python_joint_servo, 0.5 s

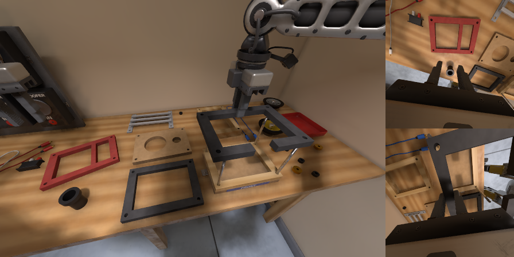R joints 121 33 -106 94 -65 89 -43, 448 -134 1102, 0 0 -100, -98 -19 -1, 22. L joints 121 75 -99 98 101 -110 44, 388 413 1116, 0 0 -100, 34 -94 0, 37. Torso joints 422. Base. Head 0 40. Camera 125 0 1305, 77 0 -64, 0 -100 0
right.servo_j([2.105, 0.574, -1.851, 1.641, -1.129, 1.562, -0.757])
right.gripper.move(0.022)
left.servo_j([2.116, 1.308, -1.728, 1.704, 1.763, -1.917, 0.761])
left.gripper.move(0.037)
torso.move(0.422)
base.move(0.000, 0.000, 0.000)
head.move(-0.002, 0.700)

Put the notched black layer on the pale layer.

right.servo_j([2.032, 0.615, -1.886, 1.595, -1.196, 1.524, -0.846])
right.gripper.move(0.000)
